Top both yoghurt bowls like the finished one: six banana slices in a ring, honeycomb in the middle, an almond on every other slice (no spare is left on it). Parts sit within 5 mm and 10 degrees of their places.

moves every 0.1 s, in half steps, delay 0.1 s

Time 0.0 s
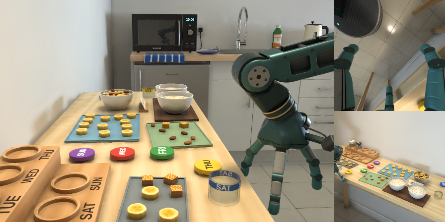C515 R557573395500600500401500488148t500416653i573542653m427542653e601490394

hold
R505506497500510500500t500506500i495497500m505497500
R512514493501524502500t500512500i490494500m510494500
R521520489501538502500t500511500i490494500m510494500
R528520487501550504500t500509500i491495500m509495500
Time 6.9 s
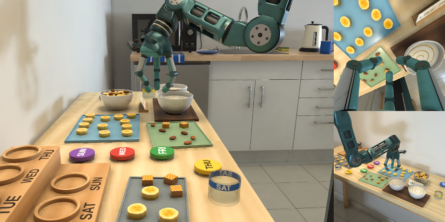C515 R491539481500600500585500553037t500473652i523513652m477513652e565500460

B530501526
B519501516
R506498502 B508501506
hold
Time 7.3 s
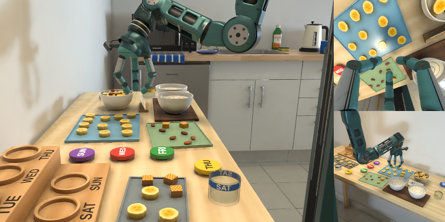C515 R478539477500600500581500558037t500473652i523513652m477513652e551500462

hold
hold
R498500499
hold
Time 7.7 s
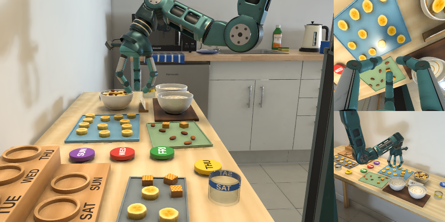C515 R479539478500600500581500558037t500473652i523513652m477513652e551500462

hold
hold
hold
R496514514500484500500 B500500500
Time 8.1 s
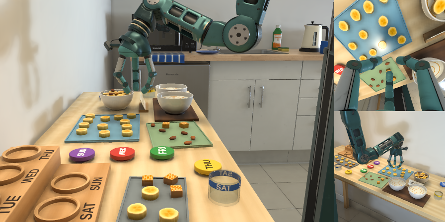C515 R478539477500600500581500558037t500473652i523513652m477513652e551500462

R488534530500466500500
R478552550500446500500
R475562562500432500500
R479556555500438500500
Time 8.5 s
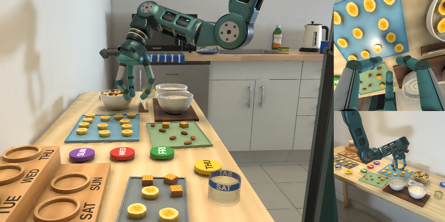C515 R476547485500600500561500579037t500473652i523513652m477513652e546499466

R486542538500454500500
R493522519500474500500
R498506506
hold
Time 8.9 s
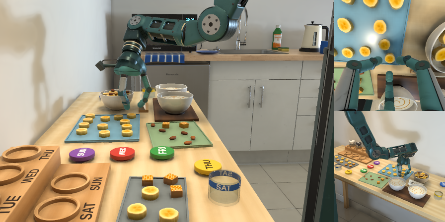C515 R473554492500600499536500593037t500473652i523513652m477513652e536494474

hold
R499516502
R499532502
R499534502
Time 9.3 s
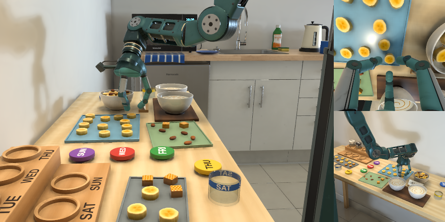C515 R473556492500600500537500593037t500473652i523513652m477513652e536494474

R500528500t500502500i499499500m501499500
R500518500i496498499m504498499
R501510498i498499500m502499500
R500504500t500504500i496498500m504498500
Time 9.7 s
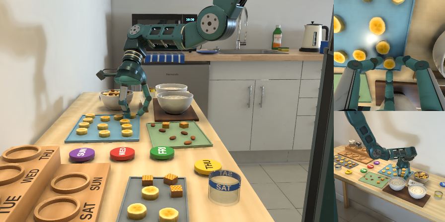C515 R473562492500600500537500593033t500474652i521512652m479512652e535494474

Rt500504500i497498500m503498500
Rt500504500i496498500m504498500
Rt500504500i496498500m504498500
Rt500501500i499499500m501499500
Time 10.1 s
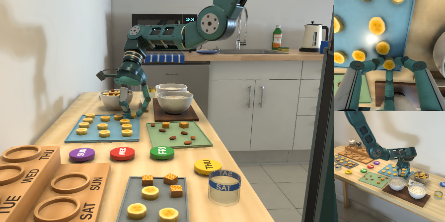C515 R473562492500600500537500593025t500478652i518510653m482510653e535494474

Rt500503499i496497498m504498498
hold
R500498500t500505498i494497497m505497497
R500484500m505497498
R501466502502504501500
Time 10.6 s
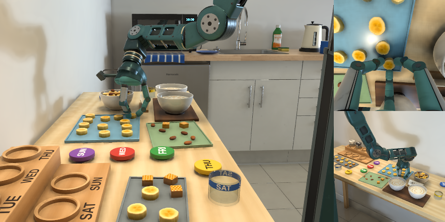C515 R473562492500600500537500593024t500479652i517510652m483510652e535494474

R507448512504522501500
R516436525508542502500
R529430547510560503500i495497498
R540432567512570503500m505497498
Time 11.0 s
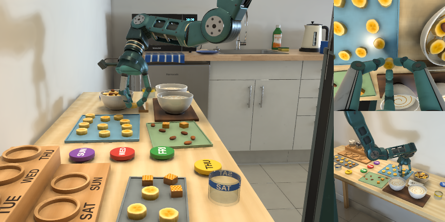C515 R475552495499600503550498586023t500479652i517510652m483510652e539496472

R548442583513574506500
R553456590513576507500
R555470595512576509500
R555480597513574512500
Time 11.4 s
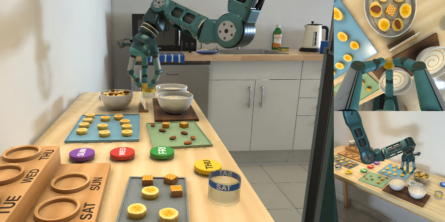C515 R484540511499599511587495549023t500479652i517510652m483510652e548499471

R557490598513574512500
R557496598513574514500
R554504595512570516500
R549512588512564516500
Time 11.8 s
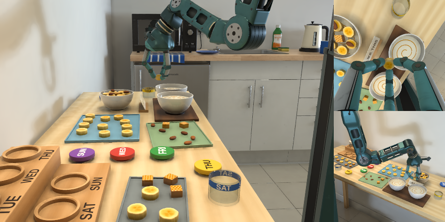C515 R496537531498598520600502497022t500480652i517510652m483510652e554500470

R542518569511552511500
R530520551510540509500
R515514529507522506500
hold
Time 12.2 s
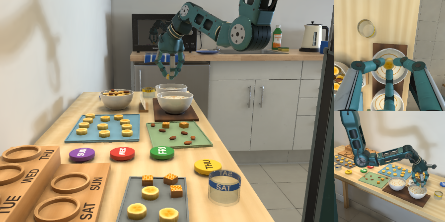C515 R505539547498596527591513460022t500480652i517510652m483510652e557500469

Rt500503499i497498499m503498499
Rm503498499
R498504499m504497499
R498518499m504497498
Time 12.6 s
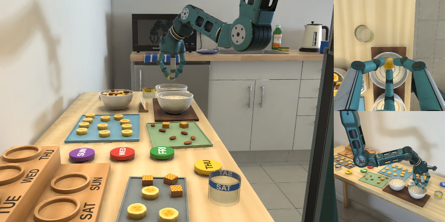C515 R506540548498596529589515457023t500480652i517510652m483510652e558500469

R498532501
R498534501
R500526500
R501518498
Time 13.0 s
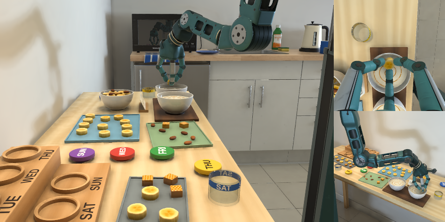C515 R505545548498596529589515457023t500479652i517510652m484510652e558501469

R500510500t500502499i497498499m502498499
R500504500t500501500i499499500m501499500
Rt500499500i501500500m499500500
Rt500499500i501501500m499501500
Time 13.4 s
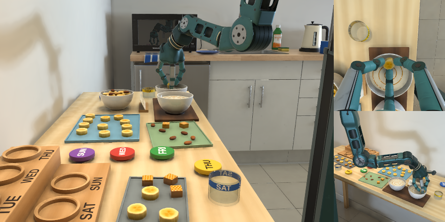C515 R505548548498596529589515458023t500479652i517510652m483510652e558501469

Rt500498500i502501500m498501500
Rt500498500i502501500m498501500
Rt500498500
Ri502501500m498501500
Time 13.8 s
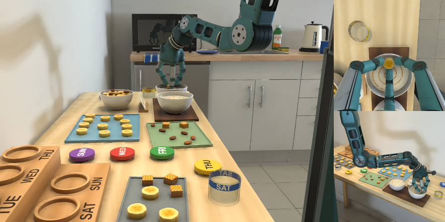C515 R505548548498596529589515458027t500477652i519511653m481511652e558501469

R500498500t500498500i502501500m497502500
R500482500t500498500i503501500
R497466495498498499500t500498500
R482462475495480495500t500498500i502501500m498501500
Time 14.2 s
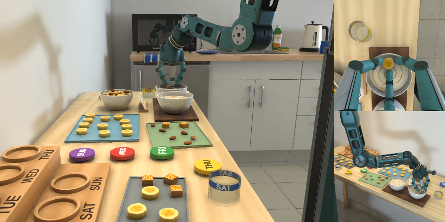C515 R505547548498596529589515458033t500475652i521512653m479512652e558501469

R462468447493460488500m498501500
R446476424492444483500
R435486408488436482500
R432496399488430484500
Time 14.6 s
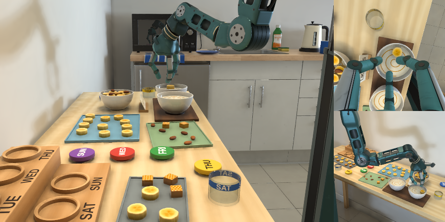C515 R498540538499597525598506480037t500473652i523513653m477513653e556500469

R430504397487428486500
R430510399487428488500
R432516399485428488500
R431524401484428490500
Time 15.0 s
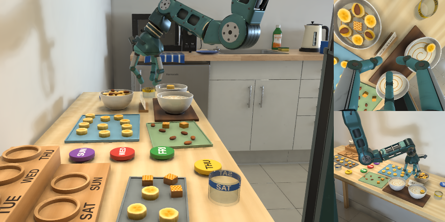C515 R484540517499599516595496530037t500473652i523513653m476514653e549499470

R432530404486428492500
R437538409487432494500
R445546417486436496500
R459546437488448499500
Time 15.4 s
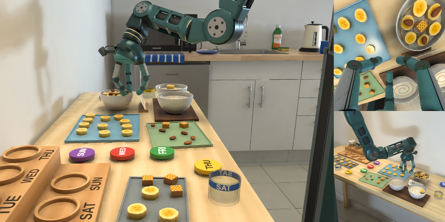C515 R470546497500600507568495573037t500473652i523513653m476514653e538495472

R472542457490460499500
R485526479494478500500
hold
hold
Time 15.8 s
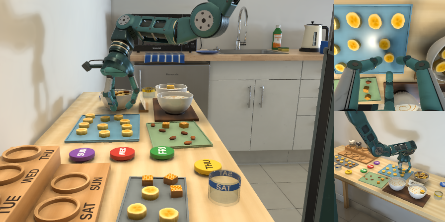C515 R464555487501600500543500590037t500473652i523513653m476514653e530492473

hold
hold
R500516500
R500530500
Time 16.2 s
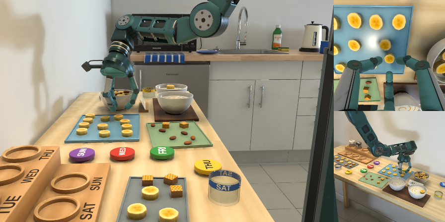C515 R464555487500600500543500590037t500473652i523513653m476514653e530492473

R500534500
R500528500502500501500i499499500m501500500
R500518500t500504499i495497498m505497498
R500510500t500502500i499499500m502499500
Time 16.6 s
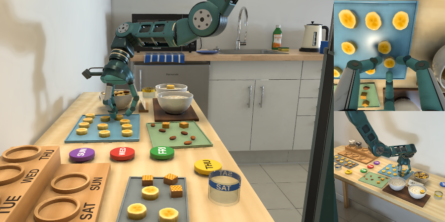C515 R464561487500600500543500590037t500473652i523513653m476514653e529491474

Rt500503499i496498499m504498499
Rt500499501i502501501m499501501
hold
Rt500504501i497498501m503498501
hold
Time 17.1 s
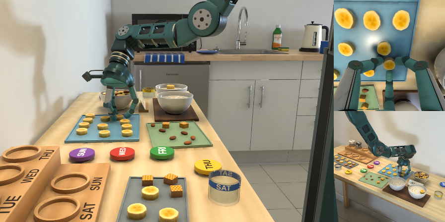C515 R463562487500600501543500590033t500475653i521512652m479512652e529491474

Rt500506500i495497500m505497500
Rt500503499i497498499m502499499
Rt500505498i494497497m505497497
hold
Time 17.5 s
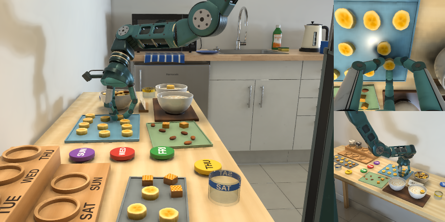C515 R464562487500600500543500590025t500479653i518510653m482511653e529491474

R500492500
R500476500
R506456508499504502500t500504498
R515440521501510504500
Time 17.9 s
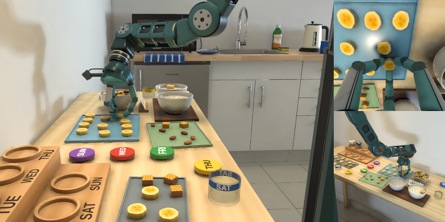C515 R463560487500600501543500590023t500480653i517510652m482510652e529491473

R529434541504516507500m505497498
R541432563506522510500
R551440582503524511500
R556452591503524513500
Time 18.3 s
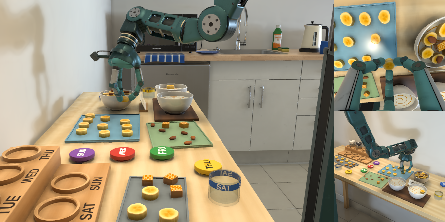C515 R469547495495600503552500585023t500480652i517510652m483510652e537495473

R560466594503524513500
R561476597503526511500
R563484599503526511500
R563490599503524513500
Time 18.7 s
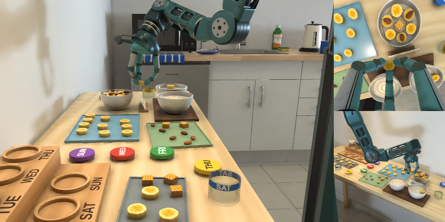C515 R481539514486599506566505575023t500480652i517510652m483510652e545496477

R561498597503522513500
R558506594503522511500
R549512581501520511500
R537516562500516508500
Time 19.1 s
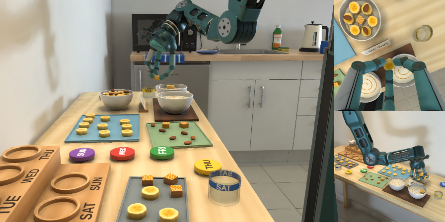C515 R494538535478597511577511563023t500480652i517510652m483510652e551496483

R525514540500510506500
R512508518501504502500
hold
hold
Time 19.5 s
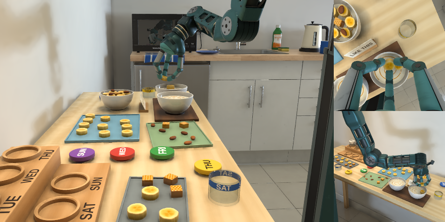C515 R499540544474596512581515556023t500480652i517510652m483510652e554495486

hold
hold
R499516498
R499532498
